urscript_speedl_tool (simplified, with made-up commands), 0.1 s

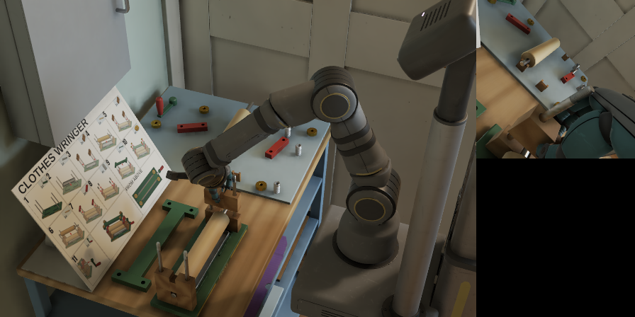R -53 1132 1193, 2 100 3, 41 -3 91, 17, tips 12 25 104, 17 54 105, 4 55 105. Base. Camera 1249, -1 65 76, 100 1 0

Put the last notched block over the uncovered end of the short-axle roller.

speedl(in_tool([-0.001, 0.002, 0.024, 0.00, 0.00, 0.00]), a=5)
rq_move(247)
set_thumb([0.000, 0.000, 0.000])
set_index([0.000, 0.000, 0.000])
set_middle([0.000, 0.000, 0.000])
set_base([0.000, 0.000, 0.00])
